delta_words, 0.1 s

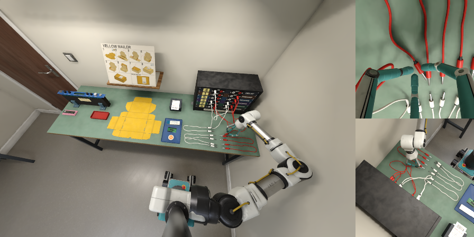R 461 994 441, -19 98 4, -68 -11 -73, 14, tips 0 -9 200, 18 11 199, -9 5 199. Base. Camera 1859, -1 86 51, 100 1 0

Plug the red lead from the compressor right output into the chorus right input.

R right 1 down 3 open 1t500500500i501501500m501499500 B500500500
